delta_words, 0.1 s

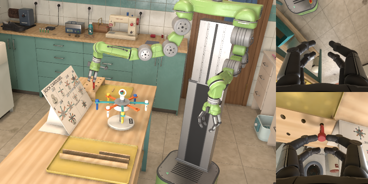R -281 811 1862, -24 97 -2, 10 0 -99, 18, tips 19 -17 131, 18 17 131, -18 12 129, -18 -12 129. L 437 807 1324, 0 100 0, 69 0 -72, 35, tips 18 26 147, 18 -25 147, -18 -26 147, -18 26 147. Base. Camera 1809, 3 43 90, 100 -7 0

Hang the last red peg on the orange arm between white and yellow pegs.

R up 2 tipaway 0 close 15t500505497i500492497m500496499r500503499 L right 0i500500500m500500500r500500500 B500500500
